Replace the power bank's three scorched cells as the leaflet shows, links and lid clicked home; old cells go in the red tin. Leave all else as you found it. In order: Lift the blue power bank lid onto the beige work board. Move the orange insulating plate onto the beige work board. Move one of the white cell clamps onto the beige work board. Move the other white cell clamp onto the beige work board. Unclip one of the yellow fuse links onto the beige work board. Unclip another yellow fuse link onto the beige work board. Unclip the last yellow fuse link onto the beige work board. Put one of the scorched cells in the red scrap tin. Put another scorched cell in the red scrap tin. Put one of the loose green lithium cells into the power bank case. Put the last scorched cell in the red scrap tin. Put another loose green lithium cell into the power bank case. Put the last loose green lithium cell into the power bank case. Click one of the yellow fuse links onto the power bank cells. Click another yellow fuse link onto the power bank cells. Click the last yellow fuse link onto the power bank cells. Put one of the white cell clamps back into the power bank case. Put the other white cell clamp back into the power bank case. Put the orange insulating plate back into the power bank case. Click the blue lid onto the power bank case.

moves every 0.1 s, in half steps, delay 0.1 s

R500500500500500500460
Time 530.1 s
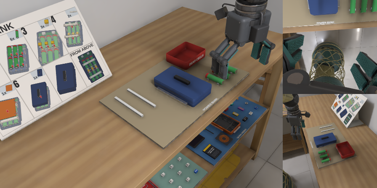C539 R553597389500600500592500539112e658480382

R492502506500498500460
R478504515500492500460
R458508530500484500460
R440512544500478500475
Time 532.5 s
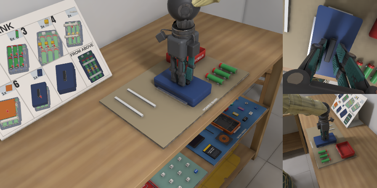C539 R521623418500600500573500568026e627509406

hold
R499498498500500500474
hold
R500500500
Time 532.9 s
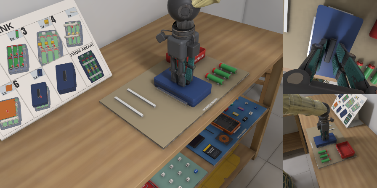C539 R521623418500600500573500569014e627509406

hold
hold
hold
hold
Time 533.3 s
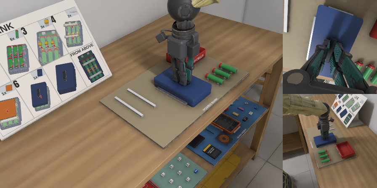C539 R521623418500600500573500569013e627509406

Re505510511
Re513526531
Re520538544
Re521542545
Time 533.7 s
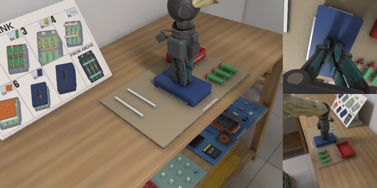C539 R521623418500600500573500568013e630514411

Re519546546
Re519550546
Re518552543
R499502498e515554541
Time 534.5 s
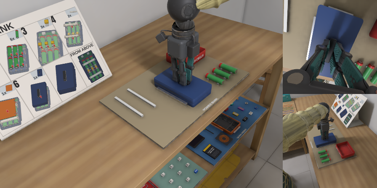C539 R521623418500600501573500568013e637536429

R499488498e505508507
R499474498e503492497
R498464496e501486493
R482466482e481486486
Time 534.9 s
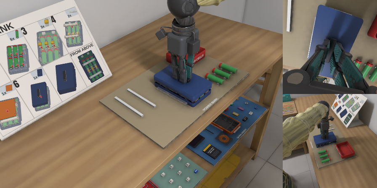C539 R520617417499600500573500568013e638536429

R459476458e457488479
R438488439e433492469
R425492429e422496463
R422498426e418502458
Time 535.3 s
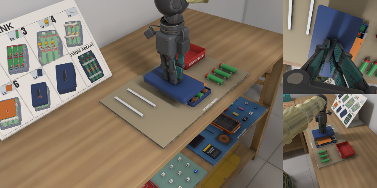C539 R506614404500600500573500568013e625534423

R423500424e417504456
R422504422500498500500e418508454
R423506424e419510451
R421512424e422528457
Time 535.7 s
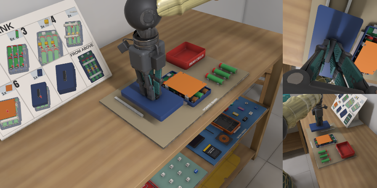C539 R491615389501600500572499569013e607536413

R422514426e424536458
R425522427e426532451
R430528429e428528447
R446536447e444528458
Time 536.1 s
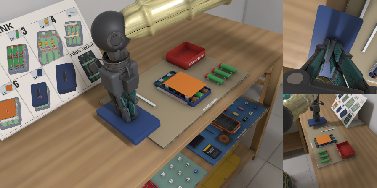C539 R473621372501600500572499569013e589543402

R465540467e463526474
R485534485
R496526495
R500516500
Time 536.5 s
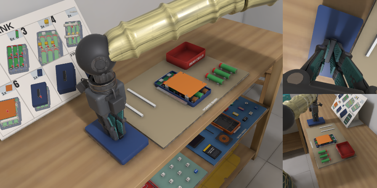C539 R469628369500600500572500569013e584547398

R501510502500500500517
hold
hold
hold
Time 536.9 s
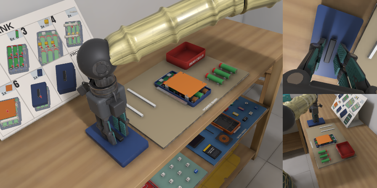C539 R469629369500600500572500569030e584548398

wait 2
R500488500
R503476503500500500540
R520466518501500502540e525482518
R542464534500500500540e545478536
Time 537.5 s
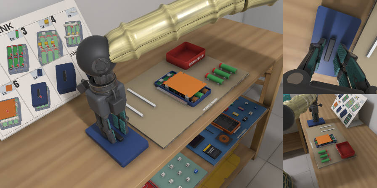C539 R471624371500600501572499569056e586545400

R562470555500500500540e562474550
R575480566500500500522e576474557
R582486572e584478561
R584490573e585484558
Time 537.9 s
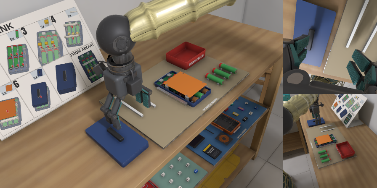C539 R487619384499600501572500569098e602540411

R583494574e583488554
R582498572e583492550
R583502574e584496547
R583504574e585498543
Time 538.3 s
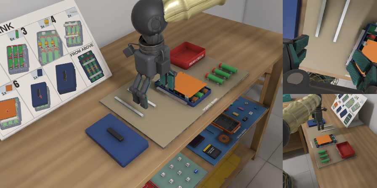C539 R503619398499600501572500569098e621537423

R579508571e581502540
R574512565e575504534
R557518550e554508525
R537520532
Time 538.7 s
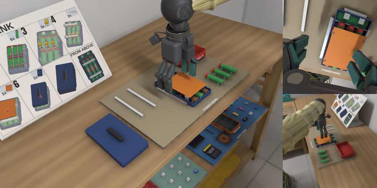C539 R521621413499600501572500569098e638538430

R517512515
hold
hold
hold
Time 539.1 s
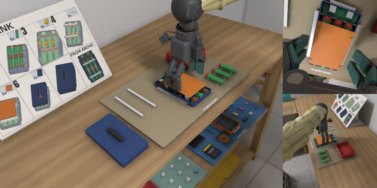C539 R523623415500600501572500569098e640539431

R498516501499502498500
R498528501
R498526501
R501514502
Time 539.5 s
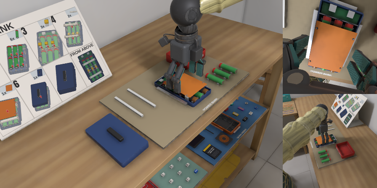C539 R523627416501600500573499568098e638540431

R500504500
hold
R499500498500500500485
hold
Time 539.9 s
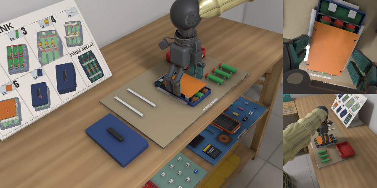C539 R523628416501600500573499568097e638540431

R500498500
Re502508504
hold
R500502500500500500496
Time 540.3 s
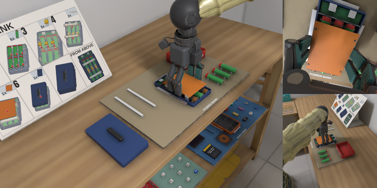C539 R523628416500600500573499568086e638541432

hold
hold
R500492500
R496484500
R475478493
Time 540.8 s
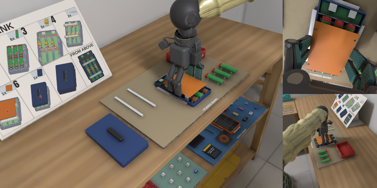C539 R522627416500600500573499568086e638541431

R451478486e456498483
R427484480e432506476
R410494476e415512468
R403500475e411518463
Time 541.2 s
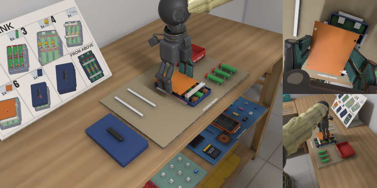C539 R508623412501600500573499568086e624542426

R404506472e412522460
R408514475e414526460
R413522478e421530461
R435530484e440530471
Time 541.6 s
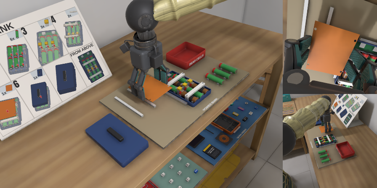C539 R488626407501600500573499568086e605548418

R459536489e460528482
R481530495
R496524500
R500516500
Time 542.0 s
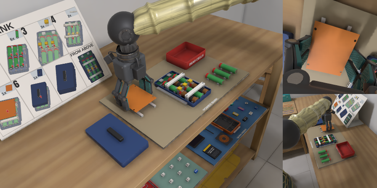C539 R482632406501600500573499568086e599552415

R500508500500500500512
R500504500
hold
hold
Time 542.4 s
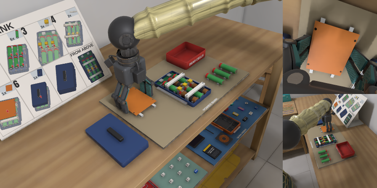C539 R482634406501600500573499568098e599552415

hold
hold
R500488500
R504474500
R522462502e526480511
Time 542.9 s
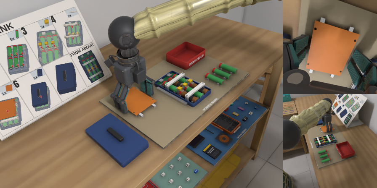C539 R482632406501600500573499568098e600551415

R547458504
R576464512
R599472513e591462542
R607482514e599472546
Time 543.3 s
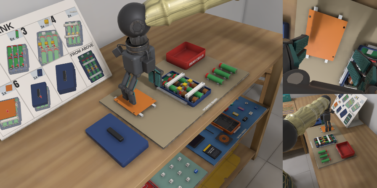C539 R497623407500600501573499568098e615543422

R608490516e599474541
R605496513e594478535
R598500512e588484529
R577506509e569490521
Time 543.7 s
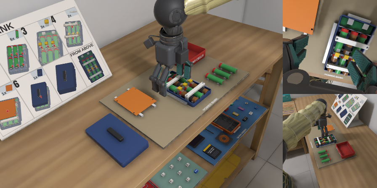C539 R520622410500600501573499568098e636538429

R552510506e545498516
R525508503
R509502501
hold
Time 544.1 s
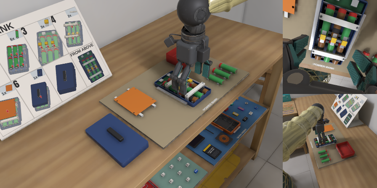C539 R527623411500600500573499568098e642537431

hold
R500514500
R501528502
R501526502
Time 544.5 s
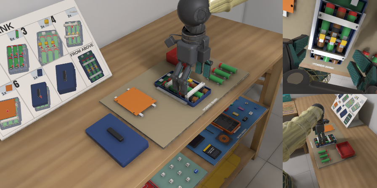C539 R527625411501600500573499568098e642538431

R500516500
hold
R499502498
R500500500500500500485
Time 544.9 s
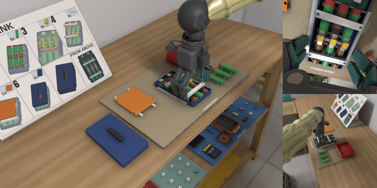C539 R527628411501600500573499568098e641539432

hold
hold
hold
hold
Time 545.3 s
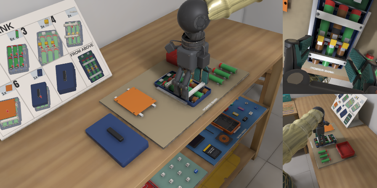C539 R527628411501600500573499568086e641539432

R499500498500500500496
hold
R500500500
hold
R500498500
R500494500
R500490500
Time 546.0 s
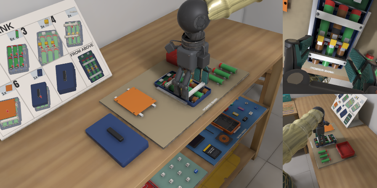C539 R527628411501600500573499568086e641539431

R499484498e503502501
R496480502
R485472517
R468464533
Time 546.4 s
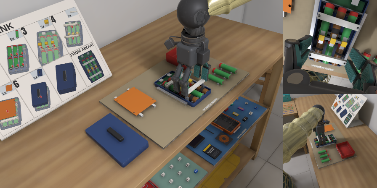C539 R526623413501600500573499568086e641538431

R448472552e465510493
R434486566e449524493
R430502572e442532491
R430510572e437534489
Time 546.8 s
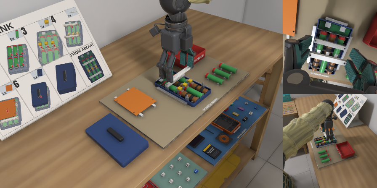C539 R513620426502600499573500568086e631542429

R433524569e437540489
R437538563e440548490
R456548544
R476548525
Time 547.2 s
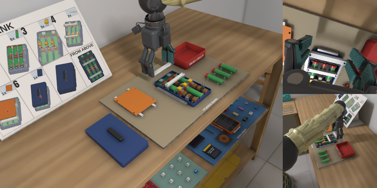C539 R500628439501600499573500568086e618552427

R491536510
R499526503
R500518500
R500510500500500500512
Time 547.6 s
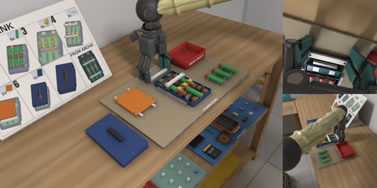C539 R499634440501600500573499568086e617555428

hold
hold
R502500499
hold
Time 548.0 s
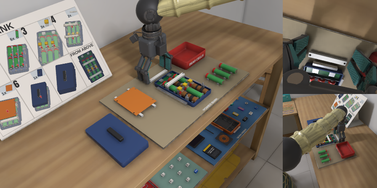C539 R500634440501600500573499568098e617555428

hold
hold
R500488500
R501474497e504494500
R514460486
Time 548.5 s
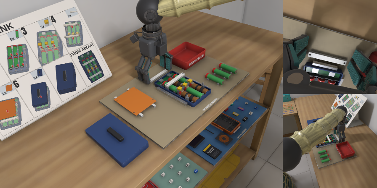C539 R500632440501600500573499568098e617554428

R527456471
R544460454
R555474440e552462511
R550490449e548476512
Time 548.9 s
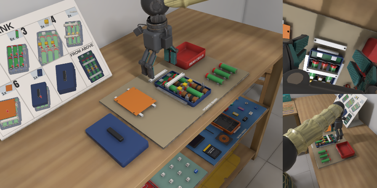C539 R507624433501600501573499568098e627545429

R537500465e532488509
R518502480
hold
hold
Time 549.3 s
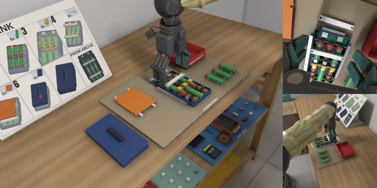C539 R513623426501600500573499568098e631543430

R500500500
R500502500
R500514500
R498528501
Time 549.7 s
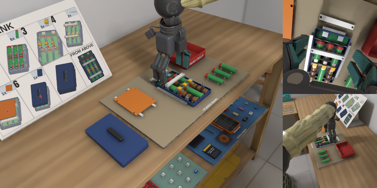C539 R513624426501600500573499568098e631544430

R498526501
R500514500
hold
R500502500
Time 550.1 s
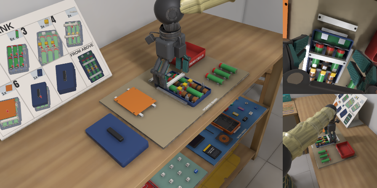C539 R513628426501600500573499568098e630545430

R500502500500500500485
R499500498
hold
hold
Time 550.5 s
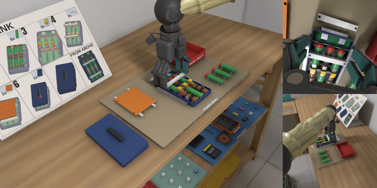C539 R513628426501600500573499568086e630545430

hold
hold
R500500500500500500496
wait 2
R500494500
R500488500
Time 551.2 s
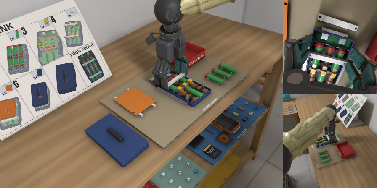C539 R513628426501600500573499568086e630545430

R500484500e503498501
R498482501e503500501
R485484517e490504498
R468490533e471512493
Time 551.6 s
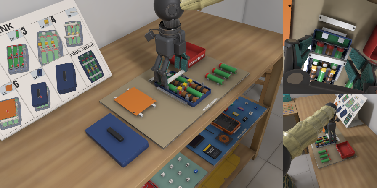C539 R512625428501600500573499568086e630545430

R453498548e457522490
R445506555e447530487
R444512558e444532484
R448520552e446534484
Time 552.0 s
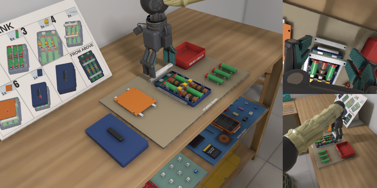C539 R501625439502600499573500568086e619551427

R461528538e460532488
R478532524
R490528513
R495520504
